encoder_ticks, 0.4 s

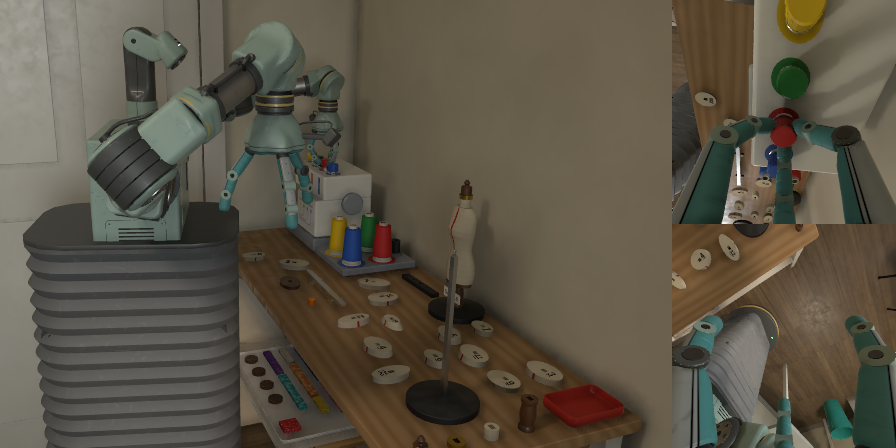R joints 170 74 -129 114 -126 160 -74, 278 -419 398, 0 0 -100, -71 -71 0, 142, tips 0 -82 147, 71 41 147, -71 41 147. L joints 119 63 -112 64 -124 123 9, 486 566 265, -1 0 -100, 60 80 0, 23, tips 0 20 146, 18 -10 146, -16 -9 146. Torso joints 307. Base. Camera 223 -1483 696, 14 95 -29, 99 -14 3
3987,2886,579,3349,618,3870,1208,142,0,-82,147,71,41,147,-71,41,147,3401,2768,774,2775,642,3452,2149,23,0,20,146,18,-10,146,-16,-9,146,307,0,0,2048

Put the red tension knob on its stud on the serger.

3986,2886,579,3349,618,3870,1208,142,0,-82,147,71,41,147,-71,41,147,3440,2767,705,2784,697,3413,1499,9,0,5,139,0,1,136,2,1,137,307,0,0,2048
